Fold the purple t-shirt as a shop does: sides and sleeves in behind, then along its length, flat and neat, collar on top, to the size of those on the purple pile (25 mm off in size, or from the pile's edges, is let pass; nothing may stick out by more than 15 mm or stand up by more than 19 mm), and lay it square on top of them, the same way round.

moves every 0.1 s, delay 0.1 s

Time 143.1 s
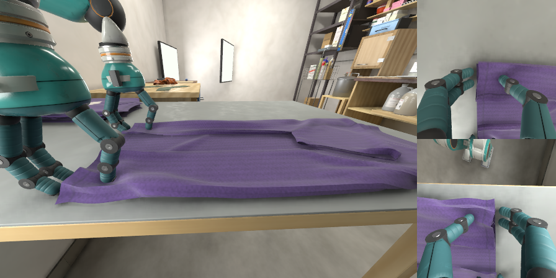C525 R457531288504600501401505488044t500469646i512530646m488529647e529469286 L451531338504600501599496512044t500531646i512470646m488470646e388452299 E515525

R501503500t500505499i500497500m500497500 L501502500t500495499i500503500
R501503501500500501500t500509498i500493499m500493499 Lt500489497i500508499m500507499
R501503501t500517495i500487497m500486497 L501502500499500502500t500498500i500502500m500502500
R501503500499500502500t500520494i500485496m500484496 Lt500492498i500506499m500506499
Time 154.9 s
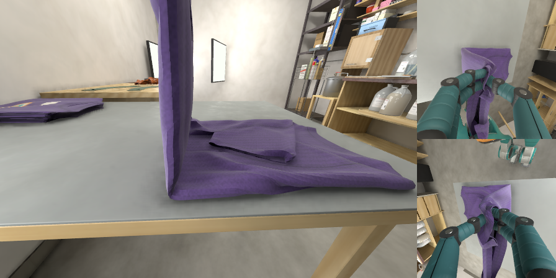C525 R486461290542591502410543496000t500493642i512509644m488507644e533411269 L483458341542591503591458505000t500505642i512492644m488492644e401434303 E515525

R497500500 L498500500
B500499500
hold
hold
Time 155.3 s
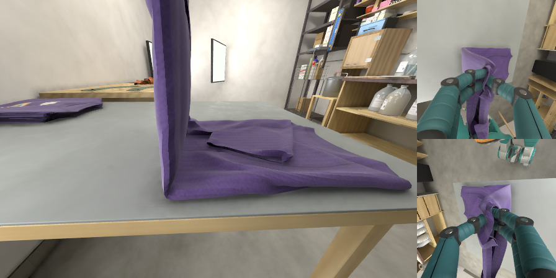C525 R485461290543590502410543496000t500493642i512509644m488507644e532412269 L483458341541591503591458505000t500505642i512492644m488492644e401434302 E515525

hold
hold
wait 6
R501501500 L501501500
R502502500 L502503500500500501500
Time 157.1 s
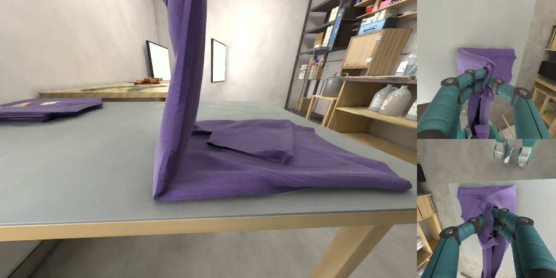C525 R494469290535593502407536495000t500493642i512510645m488507644e548413274 L491467341534594502594466505000t500505642i512492644m488492644e409435308 E515525

R519517500499500505500e528504504 L519519500500500505500
R519517501500500505500 L519519500500500505500
R520517501500500504500 L520518501500500505500
R520518500499500504500 L520518501500500504500
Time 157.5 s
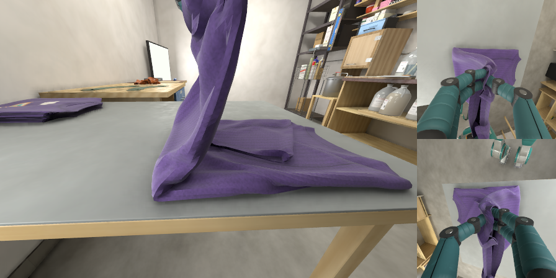C525 R501475290529596502404529495000t500493642i512510645m488507644e557415275 L498474341528596502596472505000t500505642i512492644m488492644e416436311 E515525

R520518500499500505500 L519519501500500504500
R519517501500500505500 L519519501500500504500
R519517501500500504500 L520519500500500504500e522501505
R519517500500500504500 L519519500500500504500
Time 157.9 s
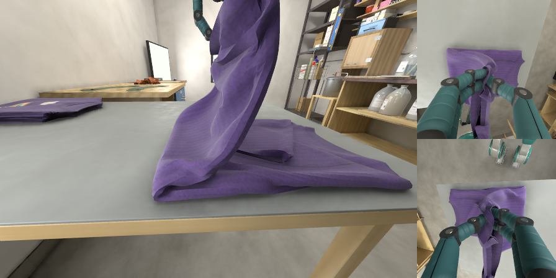C525 R509483290523597501403523495000t500494642i512510645m488507644e569419277 L507482342522598502597478505000t500505642i512492644m488492644e426438315 E515525

R520518500499500504500e527508497 L519518501500500504500
R520518500499500505500 L520519501500500505500
R519518500500500505500 L520519500500500505500
R520518501500500504500 L520519500500500504500
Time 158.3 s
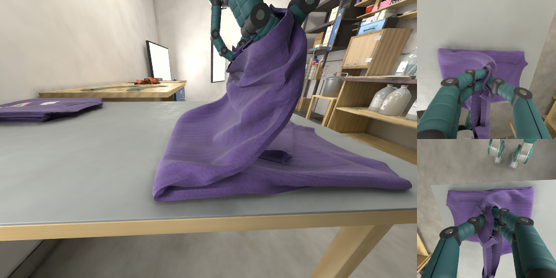C525 R518492291515599501401515495000t500494642i512510645m488507644e583424275 L516491342514599501599486505000t500505642i512492644m488492644e439440317 E515525

R520517501500500504500 L519519501500500504500
R519517500500500504500m500480490 L519520501500500504500
R519518500500500504500 L520519500500500504500
R519518501499500504500 L520518500500500503500
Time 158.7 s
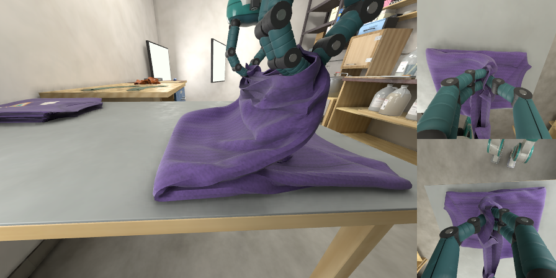C525 R527499291509600501401509495000t500494642i512510645m488507644e594430273 L524499342508600501600492505000t500505642i512492645m488492644e451444318 E515525

R520518501499500503500i500478489 L520518501500500503500
R520518501500500503500 L519518501501500503500
R519518500e519509490 L519518501501500503500
R519517500500500502500e518508489 L519518501500500502500
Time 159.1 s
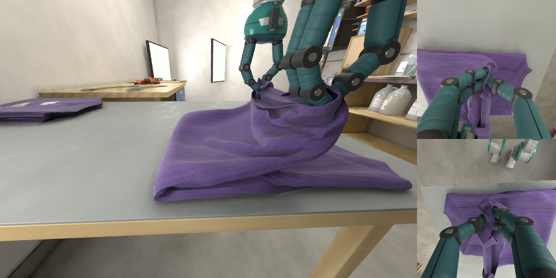C525 R535507291504600500400504495000t500494642i512510645m488507644e603436269 L532507343503600501600497505000t500505642i512492645m488492645e462448316 E515525

R519517501500500502500 L519518500500500501500
R519518501500500502500 L519518500500500501500
R518517501 L519516501500500501500
R517516500500500501500m500480489 L517516501500500501500
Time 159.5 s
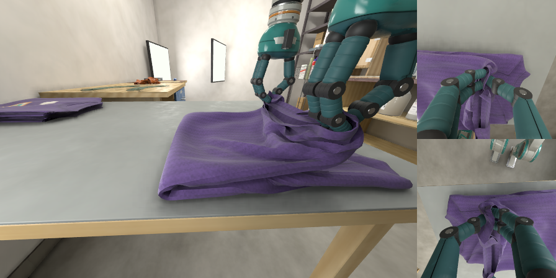C525 R542514292502600500400502495000t500494642i512510645m488507644e609439265 L540514343501600500600499505000t500505642i512492645m488492645e470452315 E515525

R515514500 L515514500501500501500
R513512500 L513512500
R510509500 L510510500
R508507501500500501500 L507507501
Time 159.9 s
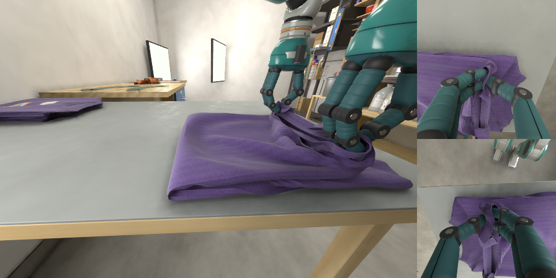C525 R549520292501600500400501495000t500494642i512510645m488507644e614443262 L546520343500600501600500505000t500505642i512492645m488492645e479457311 E515525

R505505501 L505505501
R503503500 L503503500
hold
hold
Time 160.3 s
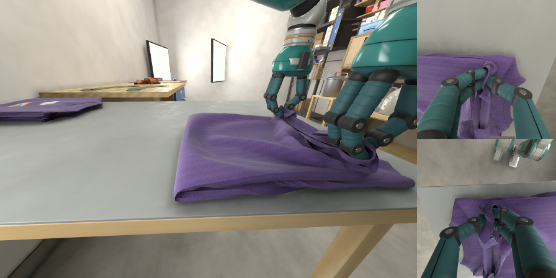C525 R551522292500600500400500495000t500494642i512510645m488507644e616444260 L549522343500600501600500505000t500505642i512492645m488492645e482459310 E515525

hold
L501500500
hold
hold
hold
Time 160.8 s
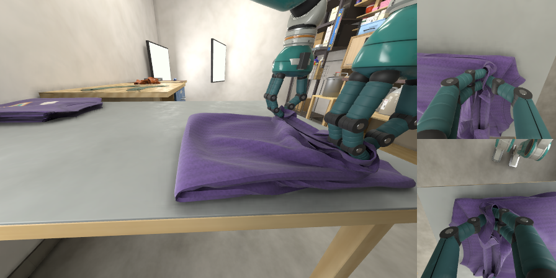C525 R551522292500600500400500495000t500494642i512510645m488507644e616444260 L549522343500600501600500505000t500505642i512492645m488492645e482459310 E515525

R501501500500500499500 L500501500
R502502500 L501502500
R502504500500500498500 L502504500500500499500
R503505500500500498500 L503505500500500498500
R503505500500500498500 L503505500500500497500
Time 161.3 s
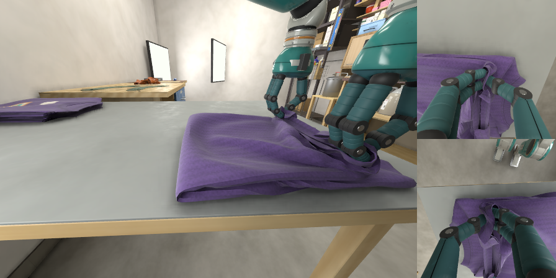C525 R552523292502600500400502495000t500494642i512510645m488507644e615445261 L549523343501600501600499505000t500505642i512492645m488492645e482460310 E515525

R503505499500500498500 L504504500500500497500
R503504499500500498500 L503504499
R503503500500500498500 L502503499500500498500
R504501500500500497500t500517491i500484493m500487494 L503501500500500497500t500484490i500514493m500515493
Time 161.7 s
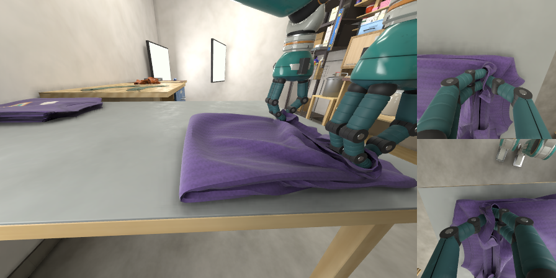C525 R553525292505600500400505495000t500494642i512510645m488507644e615445262 L551525343504600501600496505000t500505642i512492645m488492645e481460311 E515525

R505500500500500496500t500502499i500497498m500500499 L505500501500500496500t500499499i500502499m500502499
R505499500500500496500t500488503i500508501m500511502 L505499501500500496500t500513503i500490502m500490502
R504499500501500496500t500489503i500507501m500510502 L504499500500500496500t500512504i500491502m500492502
R503499501501500496500t500483503i500512502m500516502 L503498500500500496500t500519504i500485502m500486502
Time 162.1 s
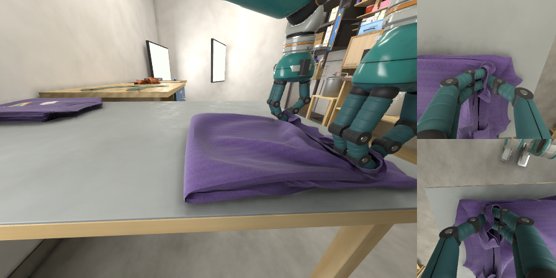C525 R555525292510600500401510495003t500491643i512512645m488509645e614445262 L553525343509600501599491505001t500508643i512490645m488490645e480461311 E515525

R502499500500500495500t500491501i500508501m500507501e494494505 L503498500500500495500t500508502i500494501m500494501
R502498500500500495500t500491500i500509500m500508500 L502498501500500495500t500508500i500490500m500491500
R502498500500500496500t500497500i500503500m500503500 L502499500500500496500t500502499i500497500m500497500
R502499500500500496500t500497500i500504500m500505500 L502499500500500496500t500504499i500495500m500495500
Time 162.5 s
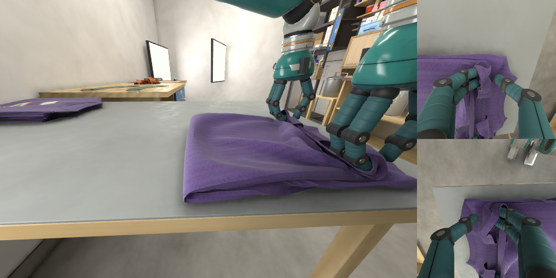C525 R556524292516599501401516495029t500476646i512523647m488521647e612443264 L554524343515599501599485505027t500523646i512479647m488479647e477461313 E515525

R501499500500500496500i500502500 L501499500501500496500
R500498500500500495500 L499499500501500495500t500502500
R499499500500500496500m500501500 L499499500500500496500
R500500500500500497500 L500499500499500497500
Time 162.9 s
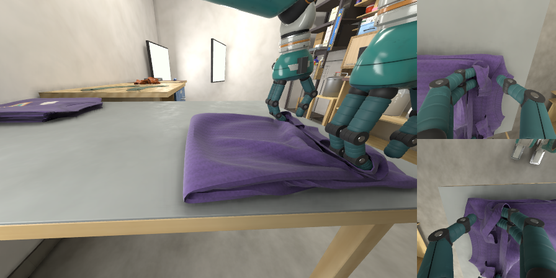C525 R557524292523597501403523495036t500473646i512526646m488526646e609442267 L554524343522598502597478505035t500527645i512475647m488475647e472461315 E515525

R502500500 L503500500
R505500501500500499500 L505500501500500499500
R507500501500500498500 L507500500501500499500
R509500500 L509500500501500498500
